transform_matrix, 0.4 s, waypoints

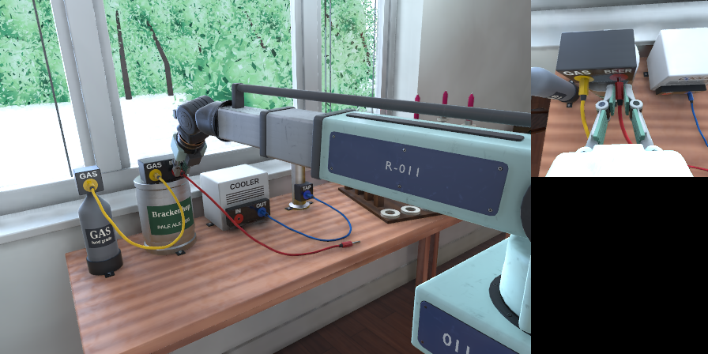R 219 -801 1025, 0 -73 -69, -100 0 0, 13. Base. Camera 502 115 1269, -49 -82 -29, -85 52 -5
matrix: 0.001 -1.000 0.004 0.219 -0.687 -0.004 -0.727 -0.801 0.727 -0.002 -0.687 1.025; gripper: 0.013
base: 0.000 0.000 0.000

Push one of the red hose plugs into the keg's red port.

matrix: 0.006 -1.000 0.001 0.219 -0.668 -0.004 -0.744 -0.830 0.744 0.004 -0.668 1.023; gripper: 0.000
